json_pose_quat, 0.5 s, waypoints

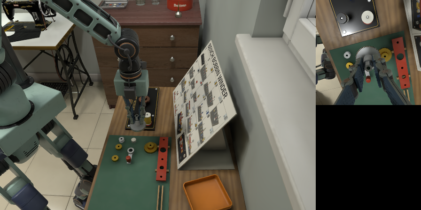R 412 194 930, 0 0 -100, 92 40 0, 19. Base. Camera 766 -279 1512, -37 65 -67, 89 46 -4
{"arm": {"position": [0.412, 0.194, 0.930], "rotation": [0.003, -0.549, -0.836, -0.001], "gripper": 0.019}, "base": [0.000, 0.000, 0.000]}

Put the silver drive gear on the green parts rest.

{"arm": {"position": [0.462, 0.087, 0.905], "rotation": [0.001, -0.550, -0.835, 0.000], "gripper": 0.000}}
